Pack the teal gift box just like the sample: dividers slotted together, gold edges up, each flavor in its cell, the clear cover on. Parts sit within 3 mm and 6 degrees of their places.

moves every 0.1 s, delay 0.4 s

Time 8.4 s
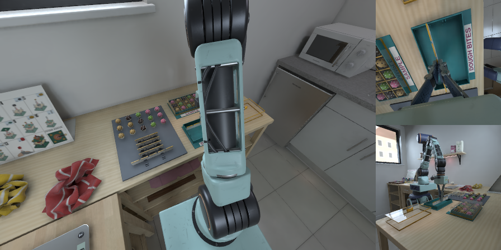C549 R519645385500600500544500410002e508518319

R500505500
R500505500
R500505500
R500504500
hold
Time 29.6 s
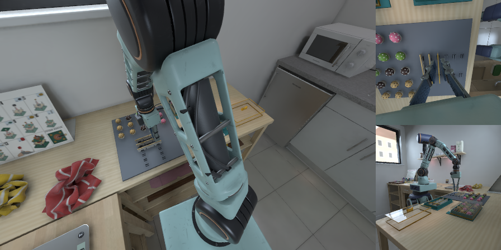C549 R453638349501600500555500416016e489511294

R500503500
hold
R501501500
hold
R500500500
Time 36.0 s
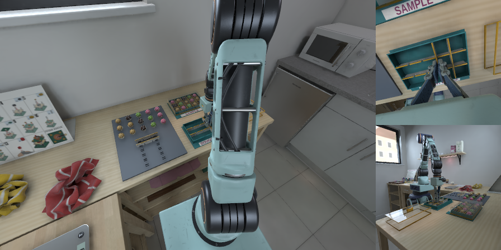C549 R526648383501600501590499544002e519517319

hold
hold
R500500500
hold
hold
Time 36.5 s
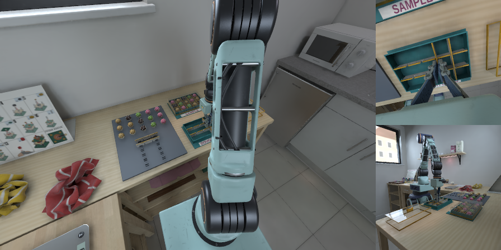C549 R526650383501600501590499544002e519518320

hold
R500500500500500500510
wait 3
R500497500
R500490500
R495481498500501500500
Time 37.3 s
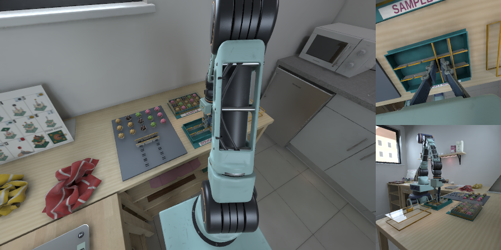C549 R526650383500600501590499544016e519518320

R484474494500503500500
R472475490499508500500
R462483487499517500500
R457492485500523501500
R454497484500526501500
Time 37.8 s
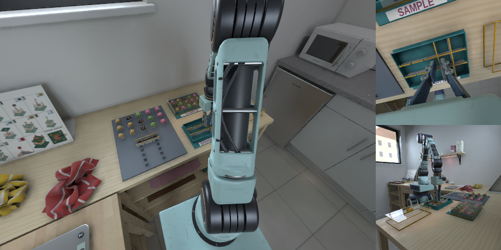C549 R523642381500600501591499542016e518514314

R454499484500527501500
R454501484500527501500
R455501484500527501500
R455500484500527501500
R455500484500526501500
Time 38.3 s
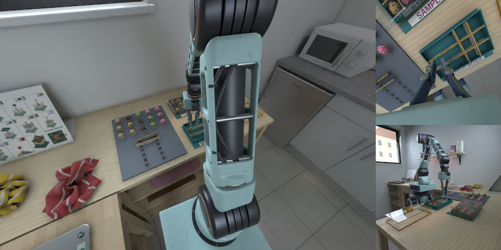C549 R500637373500600501600500502016e508510306

R454500484500527501500
R455500484500527501500
R454500484500527501500
R454501484500527501500
R454503485500527501500
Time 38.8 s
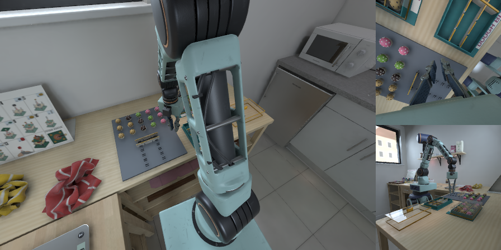C549 R472637363500600501586500449016e498510301

R459505486500525501500
R470509489500519501500
R481510494500513501500
R492509498500507501500
R498508499
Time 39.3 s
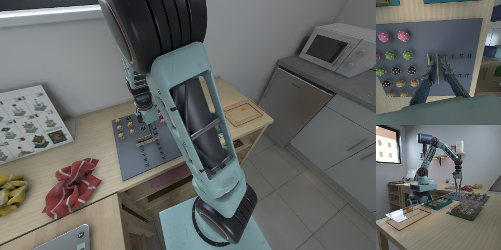C549 R448639355500600500552500415016e486513297

hold
R500502500
hold
R500501500
hold
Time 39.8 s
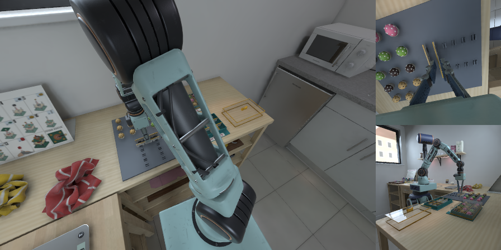C549 R445643354499600500544501410016e482515297

hold
R500506500500500499500
R501512500
R500513500
R500510500
R500505500
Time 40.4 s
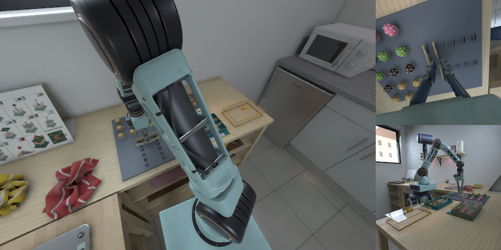C549 R445645354500600500544501410016e481516298

hold
hold
hold
R500500500499500500484
hold
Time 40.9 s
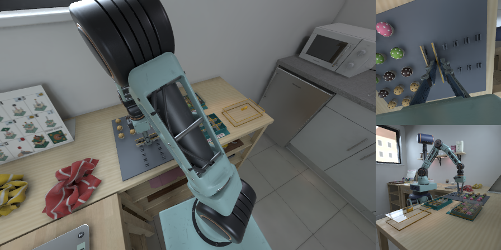C549 R445649354500600500544500410016e479518300

hold
hold
hold
hold
R500496500
R500488500
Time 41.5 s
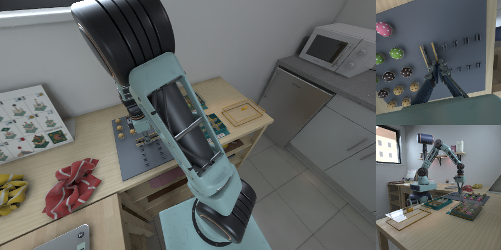C549 R445649354500600500544500410002e479518300

R505480502500499500500
R515475505500497500500
R526477509500492500500
R534485511500482499500
R539493513500475499500
R541498514499473499500
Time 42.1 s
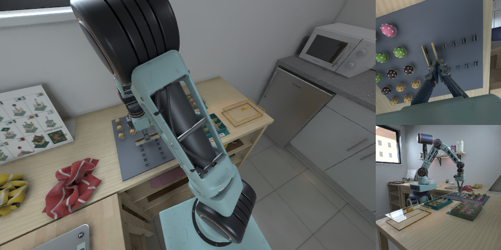C549 R448641355500600500546500411002e484514297

R541499514499474499500
R540500513500474499500
R540500513500473499500
R541500514500473499500
R540500513500474500500
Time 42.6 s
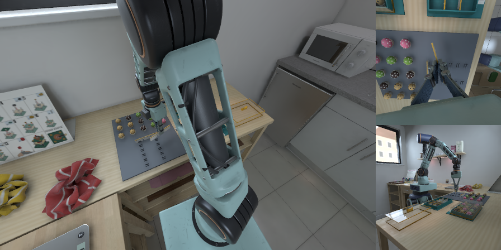C549 R467637361500600500576500435002e496510299

R540500513500473500500
R540500513499473499500
R541501514499473498500
R539502514500474499500
R539502514500474500500
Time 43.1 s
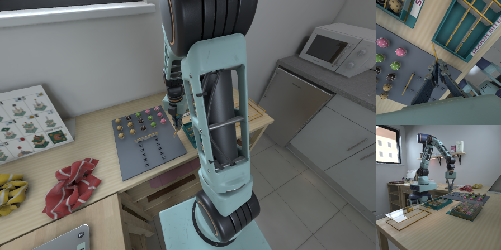C549 R489637368500600500598500479002e505510303

R536505512500475500500
R527510508500480499500
R516510505501487499500
R506509502501494499500
R501506501
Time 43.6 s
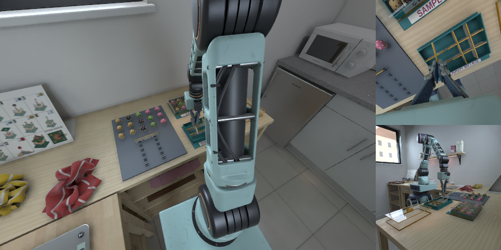C549 R513638377500600500594500533002e514511309

R499504500500500500500
hold
R500501500
hold
hold
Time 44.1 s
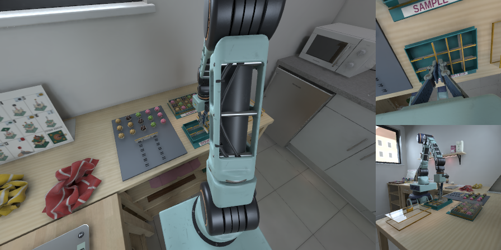C549 R517642378501600501589499545002e515513312

hold
R500501500
R499503499499500501500
R498505499
R499506500
R500505500
R500505500
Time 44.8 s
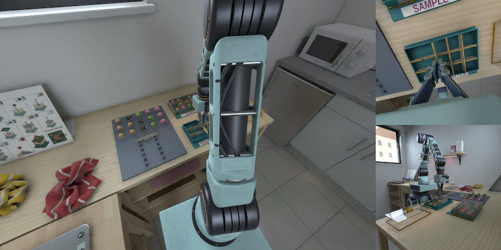C549 R517643378500600500590500545002e516513313

R500505500
R500505500
R500505499
R500505499
R500505500
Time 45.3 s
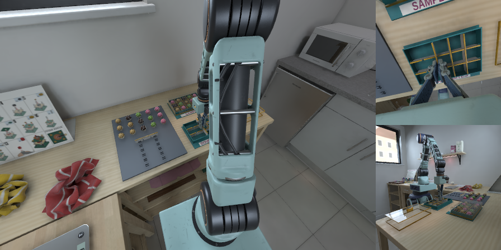C549 R517646378500600500590500545002e516515315

R500505500
R500505500
R500505500
R500504500
hold
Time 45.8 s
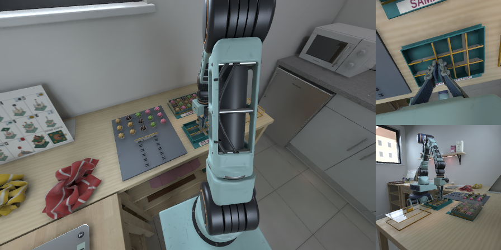C549 R517649378500600500590500545002e515516317

R500500500
hold
hold
hold
hold
hold
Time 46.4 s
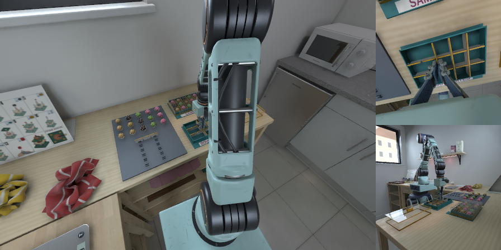C549 R517650378500600500590500545002e516516317

R500500500500500500510
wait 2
R499500500
hold
R500494500
R500485500
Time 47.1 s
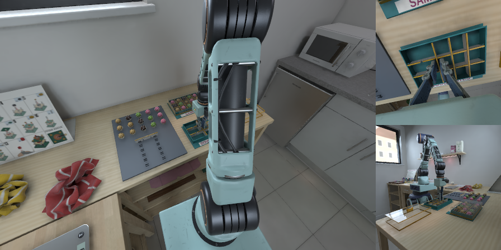C549 R517650378500600500590500545016e516516317

R493477498500502500500
R481473496500504500500
R469477494500510500500
R462486492500519500500
R460495490500525500500
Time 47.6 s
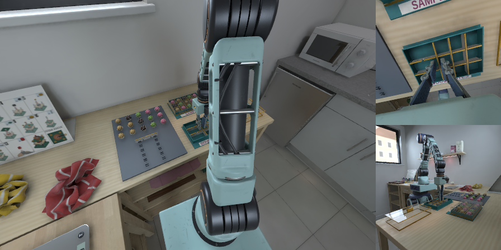C549 R514642377500600500590500543016e515514313

R458498490500527501500
R458500490500527501500
R458500491500527500500
R458500491500526500500
R457500491501526501500
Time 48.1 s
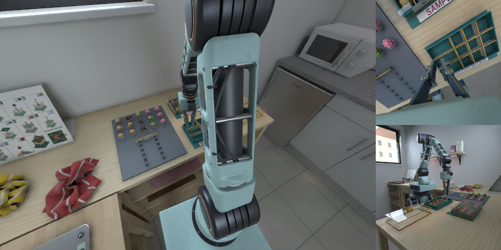C549 R493637372500600500600500504016e507511306

R458500491501527501500
R458500490500527501500
R457501490500527501500
R458501491500527500500
R459501491500526500500
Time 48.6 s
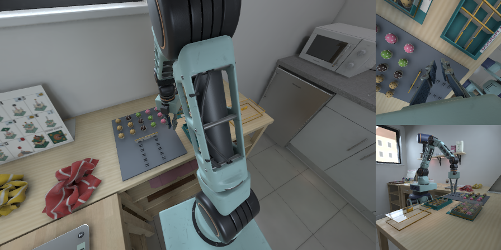C549 R470637367500600500590500455016e497512303

R458503491501526501500
R464506492501524501500
R473510494500520501500
R485511497500512501500
R494509499500505501500
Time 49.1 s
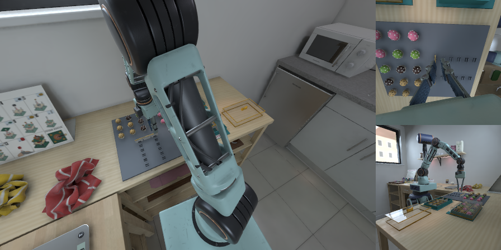C549 R449638362501600500561500421016e484515300

R499506499500501500500
R500504499
R500502500
hold
hold
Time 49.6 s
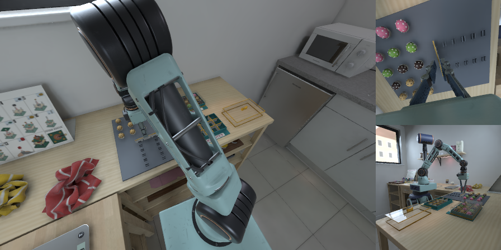C549 R441643360501600500544500410016e478519301

hold
R502504500
R504509500500499501500
R503511500
R501511501
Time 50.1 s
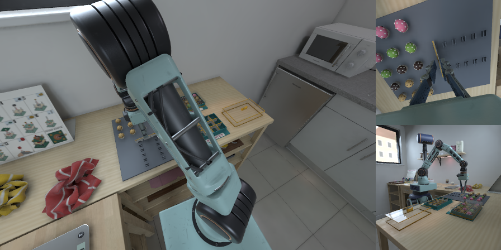C549 R441643360501600500544500410016e478519301

R500509501
R500506500
hold
hold
hold
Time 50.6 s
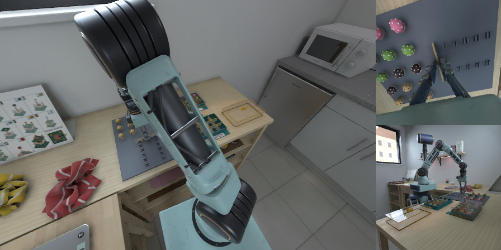C549 R442649360500600500545500411016e477521303

R500500500500500500484
hold
hold
hold
hold
hold
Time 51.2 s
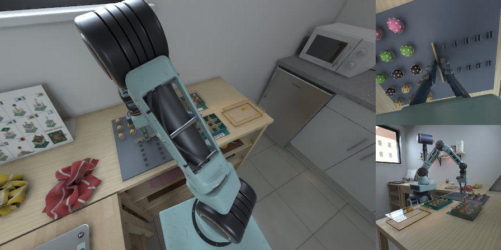C549 R442649360500600500545500411003e477521303

R500496500
R500489500
R505481501
R514475503500499500500
R523477505500493500500
R531485505499483499500
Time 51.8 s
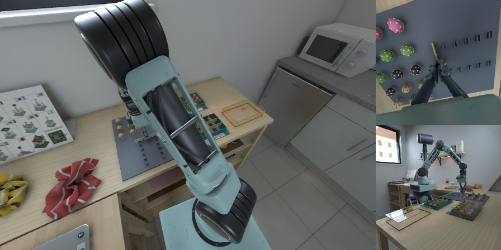C549 R442648360500600500545500411002e477520302

R535493506499476499500
R537497507500473499500
R536499507500473500500
R536500507500474499500
R537500507500474499500
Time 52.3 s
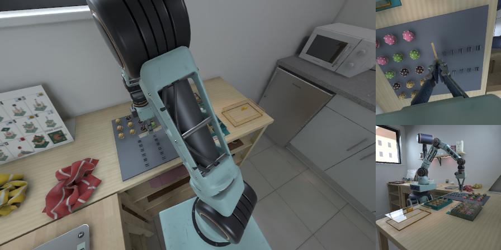C549 R455637363500600500564500423002e488514301

R537500507499473499500
R536500507499474499500
R536500507500474499500
R536500507500474499500
R537500507500473499500
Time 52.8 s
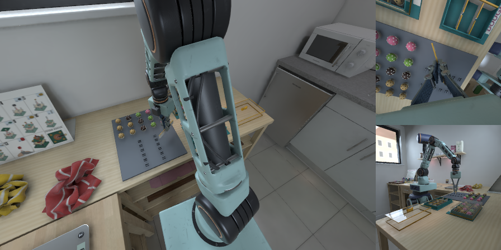C549 R474637366500600500591500459002e499511303

R536501507500474500500
R536503507500474500500
R532506506500476499500
R526509505500478499500
R516510503500485499500
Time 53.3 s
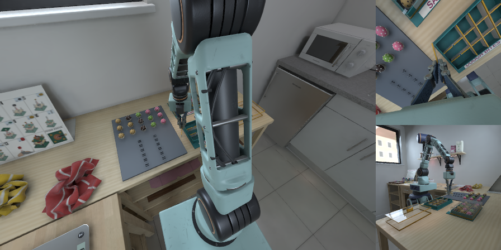C549 R496637371500600500599500513002e508510304

R507509501
R501507500500498500500
R499504500
R500502500
R500501500
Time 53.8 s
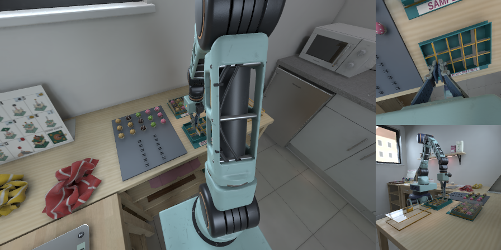C549 R508641373500600500590500543002e513511309

hold
hold
hold
R499502500
R498504500
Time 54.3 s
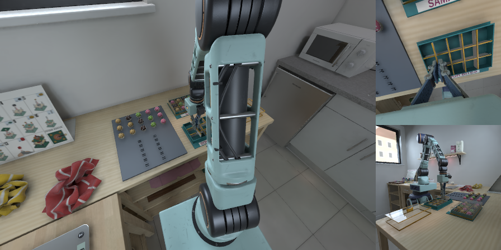C549 R508643373500600500590500544002e513512309

R498505500
R499505500
R500505500
R500505500
R500505500
R500505500
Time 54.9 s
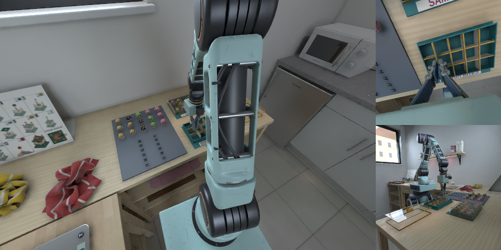C549 R507645373500600500590500544002e512512311

R500505500
R500505500
R500505500
R501505500
R501505499
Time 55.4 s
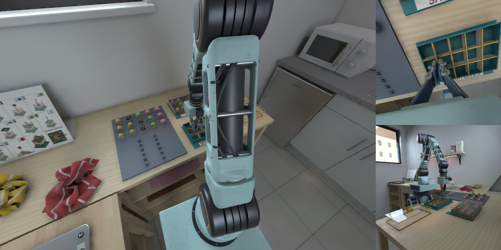C549 R507648373500600500590500544002e512513313

R500505499
hold
hold
R500500500
hold
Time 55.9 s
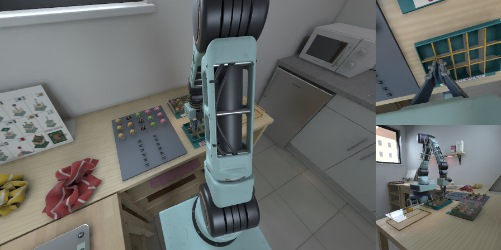C549 R507650373500600501590499544002e512514314

hold
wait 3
R500500500500500500510
hold
hold
hold
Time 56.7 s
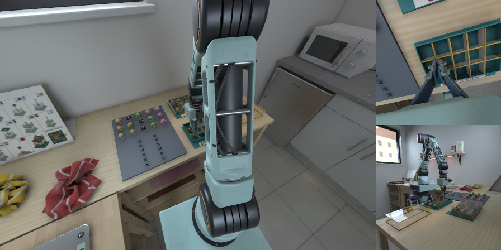C549 R507650373500600500590500544002e512514314

hold
hold
hold
hold
hold
